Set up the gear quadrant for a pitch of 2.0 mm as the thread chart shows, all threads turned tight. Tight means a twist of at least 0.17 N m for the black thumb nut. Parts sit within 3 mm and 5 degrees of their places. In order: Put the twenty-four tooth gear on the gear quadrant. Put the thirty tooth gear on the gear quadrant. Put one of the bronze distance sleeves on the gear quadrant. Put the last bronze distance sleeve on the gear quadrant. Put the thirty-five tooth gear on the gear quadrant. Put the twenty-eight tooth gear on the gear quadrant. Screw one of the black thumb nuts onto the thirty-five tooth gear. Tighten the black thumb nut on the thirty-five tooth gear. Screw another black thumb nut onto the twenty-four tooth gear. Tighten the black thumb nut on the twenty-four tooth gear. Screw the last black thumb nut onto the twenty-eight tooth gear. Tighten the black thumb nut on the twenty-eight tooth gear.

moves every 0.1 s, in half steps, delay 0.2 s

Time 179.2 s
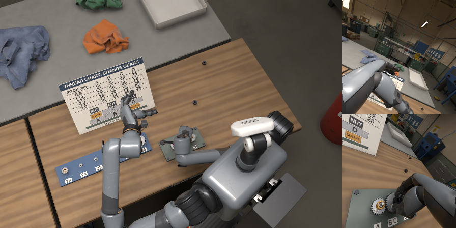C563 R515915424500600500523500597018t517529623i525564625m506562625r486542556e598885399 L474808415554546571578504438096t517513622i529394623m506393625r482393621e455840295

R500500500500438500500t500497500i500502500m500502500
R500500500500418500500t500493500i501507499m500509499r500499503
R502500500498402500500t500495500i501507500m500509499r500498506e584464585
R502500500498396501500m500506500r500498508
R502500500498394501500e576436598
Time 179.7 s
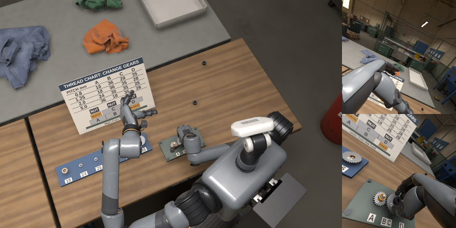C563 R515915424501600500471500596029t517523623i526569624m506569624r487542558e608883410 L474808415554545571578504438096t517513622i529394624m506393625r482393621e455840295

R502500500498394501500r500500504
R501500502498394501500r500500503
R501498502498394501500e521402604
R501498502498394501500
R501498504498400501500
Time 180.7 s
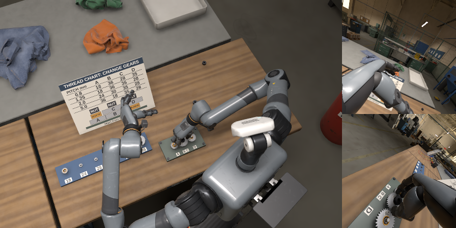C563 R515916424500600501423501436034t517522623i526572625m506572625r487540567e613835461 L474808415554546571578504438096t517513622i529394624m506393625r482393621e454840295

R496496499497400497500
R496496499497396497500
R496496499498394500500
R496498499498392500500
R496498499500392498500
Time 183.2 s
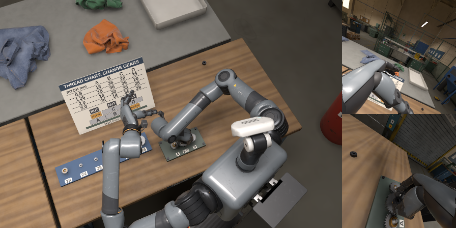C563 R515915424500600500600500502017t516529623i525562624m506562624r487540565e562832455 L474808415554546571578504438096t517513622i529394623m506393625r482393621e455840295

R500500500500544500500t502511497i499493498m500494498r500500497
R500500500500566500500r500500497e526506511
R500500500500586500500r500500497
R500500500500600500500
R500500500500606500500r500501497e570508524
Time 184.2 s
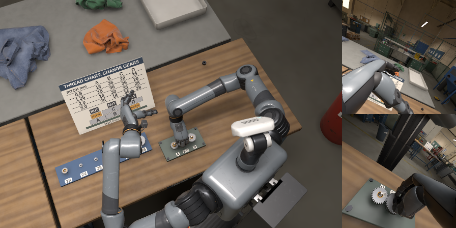C563 R515915424500600500517500402016t517530623i525562624m506562624r487542557e585835462 L474808415554545571578504438096t517513622i529394623m506393625r482393621e455840295

R501502502502606500500
R501502502501600502500
R501500502500594502500e583530475
R500500500500590502500
R500502498501588502500
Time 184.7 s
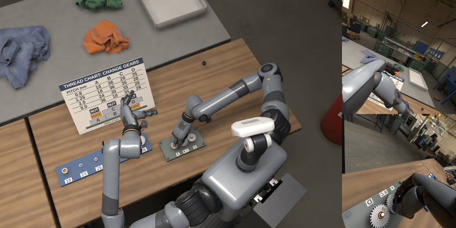C563 R515915424501600500423501436016t517530623i525562624m506562624r486542557e613836461 L474808415554545571578504438096t517513622i529394623m506393625r482393621e455840295

R500502498504592501500
R500500498504600501500
R499500498504608501500
R498500500504610501500
R500500500502610500500
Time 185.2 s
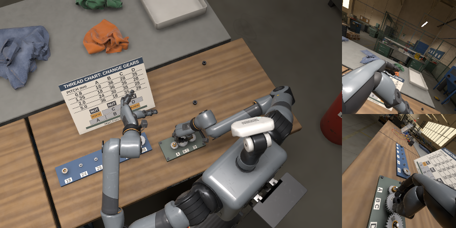C563 R515915424500600499402501521016t516529623i525562624m506562624r486542557e626860442 L474808415554546571578504438096t517513622i529394623m506393625r482393621e454840295

R500500500502608499500
R500500500504608499500
R500500500504610499500e415556402
R500498500502610499500
R500498500500610498500
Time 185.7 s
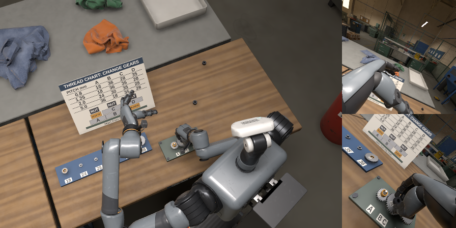C563 R515916424499600499467500594016t515529623i525561624m506561624r486542557e613881413 L474808415554546571578504438096t517513622i529394624m506393625r482393621e454840295

R500498498501590496500e414514431
R501498496503546497500
Rt505512498i500496499m500493497
R505498497500502498500
hold
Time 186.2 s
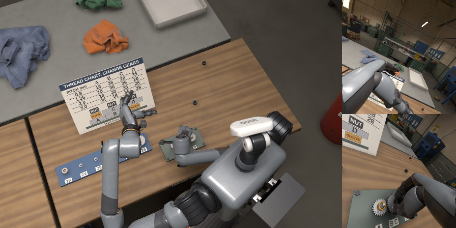C563 R514916424500600500527500596016t515530623i525560624m506563625r486542557e597885400 L474808415554545571578504438096t517513622i529394623m506393625r482393621e455840295

hold
R503498497500498500500t502506498i500497499m500496498
R503498497500494500500t500501500i500499500m500499500
R503500497500488500500t499499500i500500499m500501500
R503500497500480498500t500498500i500501500m500502500
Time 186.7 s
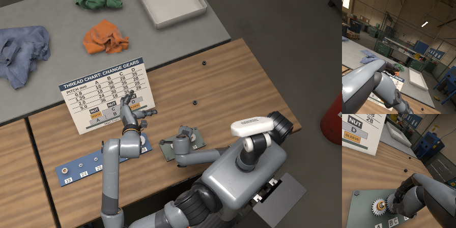C563 R515915424499600500526500597017t516529623i525562625m506563624r486542557e597885400 L474808415554545571578504438096t517513622i529394623m506393625r482393621e455840295

R503502497499460498500t500498500i500501500m500503500
R500502498498438500500t500497500i500502500m500503500
R502502499500422500500t500495500i501507500m500506500r500499503e570482565
R502502499500414500500i501508500r500498506
R502500500498410500500t501497500i501505500r500498506
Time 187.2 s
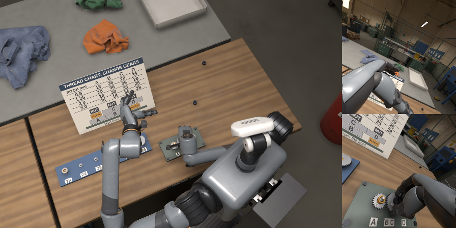C563 R515916424500600500483500598025t516525623i525566625m506567625r487542557e608883409 L474808415554545571578504438096t517513622i529394623m506393625r482393621e455840295

R500498500498410501500r500499506e568450583
R500498500500408502500r500500504
R500500500500408502500r500500503
R500498500498410501500
R502498500498410501500e516416591
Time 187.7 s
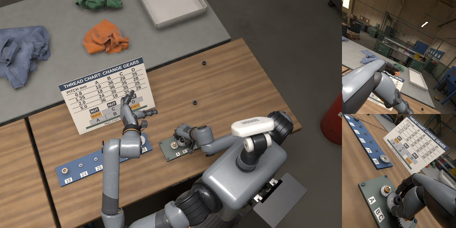C563 R515916424501600501420500560032t517522623i526571625m506571625r487540566e622873426 L474808415554545571578504438096t517513622i529394623m506393625r482393621e455840295

R502498500498410501500
R499498504498416500500
R497498503498446500500
hold
hold
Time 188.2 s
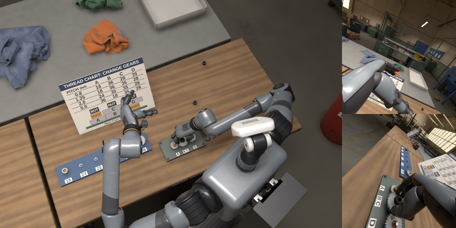C563 R515916424501600500401501483032t517522623i526571625m506571625r487540566e624850451 L474808416554546571578504438096t517513622i529394623m506393625r482393621e454840295

R502498500500500502500
hold
hold
hold
hold
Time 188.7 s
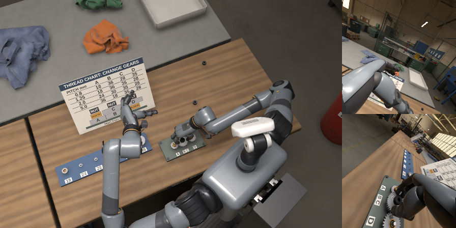C563 R515916424500600500402500482032t517522623i526571625m506571625r487540566e624849451 L474808415554546571578504438096t517513622i529394624m506393625r482393621e454840295

hold
hold
R498500500
hold
R500500500
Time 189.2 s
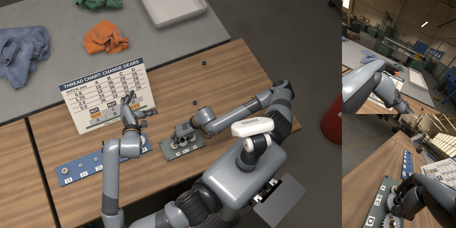C563 R515916424500600500402500482032t517522623i526571625m506571625r487540566e624849451 L474808415554546571578504438096t517513622i529394623m506393625r482393621e454840295

hold
Rt500505500i500495500m500495500
hold
Ri500495500m500495500
R498500500500502500500t500504500i500495500m500495500
Rt500504500i500495500m500495500
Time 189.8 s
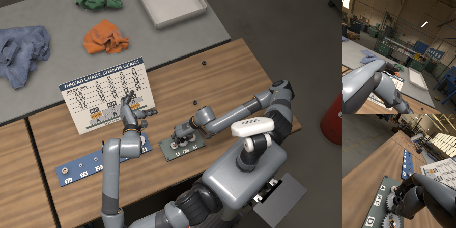C563 R515916424500600500402500482023t517527623i525566625m506566625r487540566e624849451 L474808415554546571578504438096t517513622i529394623m506393625r482393621e454840295

Ri500495500m500495500
R500500500500502500500t500499500m500495500
Rt500506499i500497499m500498499
R500500500500502500500t502517495i499493497m500493496r500500498
R502500500500504500500t503527490i499488495m500489494r500500497
